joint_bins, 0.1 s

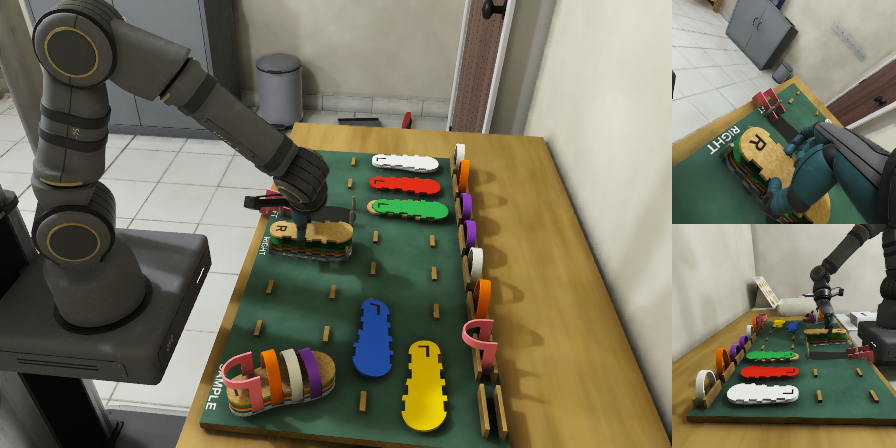R joints -24 9 -13 125 51 54 -113, 358 167 57, -4 0 -100, 0 100 0, 21, tips 13 15 91, 14 62 92, 5 37 55. Torso joints 461. Base. Camera 488 -570 650, -8 79 -61, 99 10 1

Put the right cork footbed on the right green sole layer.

128 130 128 129 130 126 125 21 128 128 128 128 128 128 128 128 128 128 128 128 128
